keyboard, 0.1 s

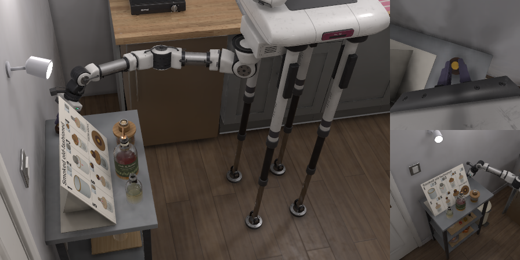R -501 1436 1389, -43 81 -40, -68 0 73, 17. Base. Camera 1488, 3 72 69, 100 -4 0

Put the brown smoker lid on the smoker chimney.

> d17 r12 w1 x4
